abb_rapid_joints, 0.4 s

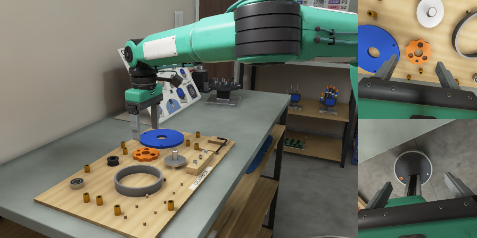R joints 142 42 -100 125 -44 89 -100, 346 -137 378, 0 1 -100, 0 -100 -1, 110. L joints 112 74 -123 92 -84 79 26, 546 554 87, -1 -1 -100, -18 98 0, 81. Torso joints 619. Base. Camera -23 1126 403, 59 -74 -33, -78 -62 0
T_ROB_R: MoveAbsJ [142.2,41.9,-99.9,125.2,-44.0,89.3,-100.2], vmax, fine, tool0;
T_ROB_R: g_MoveTo 110.0;
T_ROB_L: MoveAbsJ [112.4,74.3,-122.6,91.9,-84.1,79.1,25.6], vmax, fine, tool0;
T_ROB_L: g_MoveTo 81.0;
Set_torso [619.3];
Set_base [0.0,0.0,0.0];

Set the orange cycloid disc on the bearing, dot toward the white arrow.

T_ROB_L: MoveAbsJ [110.8,74.5,-122.8,90.9,-84.5,77.4,24.5], vmax, fine, tool0;
